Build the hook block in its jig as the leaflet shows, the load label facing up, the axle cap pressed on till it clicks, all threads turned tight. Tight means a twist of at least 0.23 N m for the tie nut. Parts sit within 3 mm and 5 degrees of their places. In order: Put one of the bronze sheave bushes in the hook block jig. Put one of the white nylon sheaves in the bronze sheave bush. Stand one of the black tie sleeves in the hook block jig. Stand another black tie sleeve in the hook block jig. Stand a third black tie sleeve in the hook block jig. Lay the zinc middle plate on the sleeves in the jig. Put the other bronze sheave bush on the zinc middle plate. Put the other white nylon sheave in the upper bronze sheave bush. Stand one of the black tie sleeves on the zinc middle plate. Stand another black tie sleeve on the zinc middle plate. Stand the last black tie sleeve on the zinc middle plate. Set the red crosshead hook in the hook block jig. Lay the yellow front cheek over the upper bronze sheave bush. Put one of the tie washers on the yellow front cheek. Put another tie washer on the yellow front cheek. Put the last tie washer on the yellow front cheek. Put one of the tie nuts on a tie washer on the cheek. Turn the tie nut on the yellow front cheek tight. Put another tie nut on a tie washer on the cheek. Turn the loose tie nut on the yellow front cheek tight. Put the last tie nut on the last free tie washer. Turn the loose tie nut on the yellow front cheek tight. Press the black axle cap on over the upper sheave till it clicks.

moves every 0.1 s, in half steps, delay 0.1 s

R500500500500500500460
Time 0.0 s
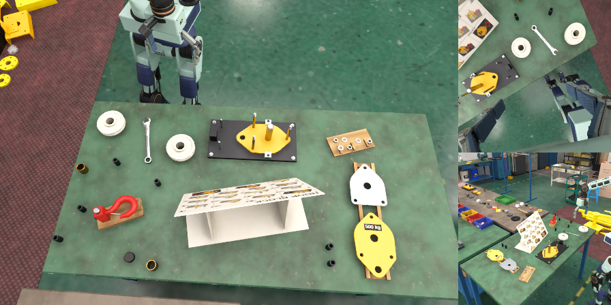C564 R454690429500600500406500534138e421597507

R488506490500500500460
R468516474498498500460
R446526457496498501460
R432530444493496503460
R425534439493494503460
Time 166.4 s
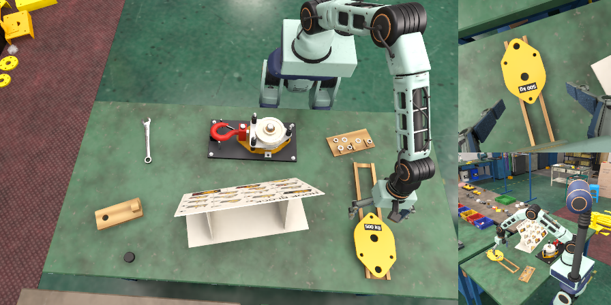C564 R612751308499598480400500507138e597636395

R515542441
R507544477
R502528496
hold
hold
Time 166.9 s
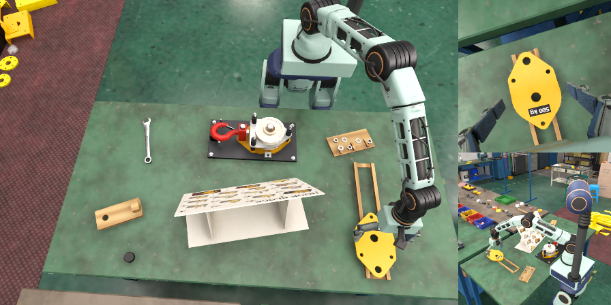C564 R615760295499598480400500507138e599653386

hold
hold
R501514498
R502530496
R500542496
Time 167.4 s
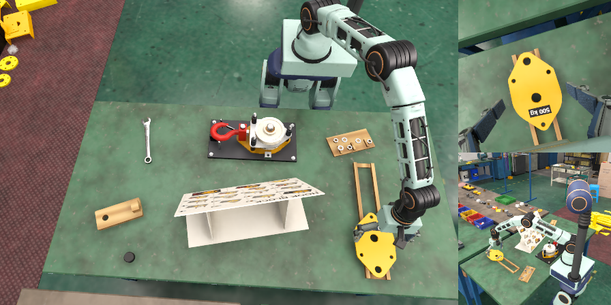C564 R616762295499598479400500507138e599655386

R500540496
R500534500
R502524501
R500512500
R501504498
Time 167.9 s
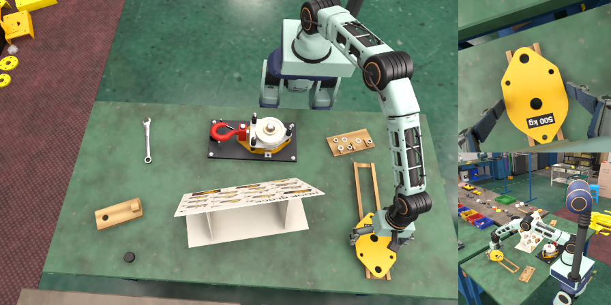C564 R616771294499598479400500507138e599660384

hold
R500500500500500500484
hold
hold
hold
hold
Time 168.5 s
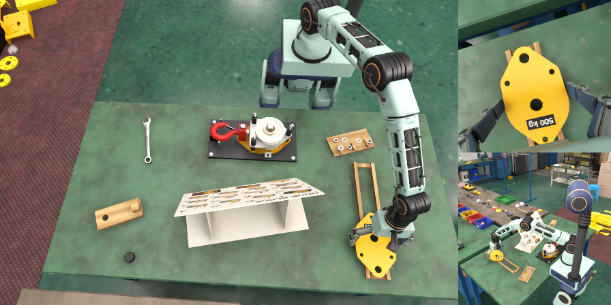C564 R616771294499598479400500507138e599660384

hold
hold
hold
hold
hold
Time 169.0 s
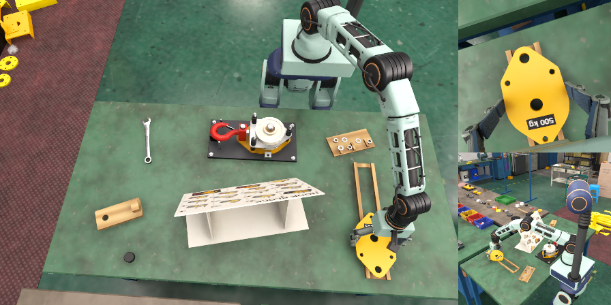C564 R616771294499598479400501507130e599660384

R500498500
R500484500
R500470500
R501456498
R500458500
R500468500
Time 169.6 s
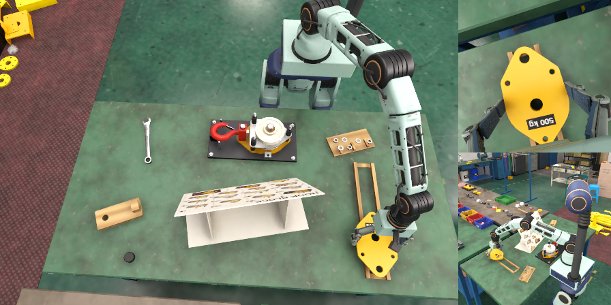C564 R616767294499598479400500507130e599657385

hold
hold
hold
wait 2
R501492503
R501490503
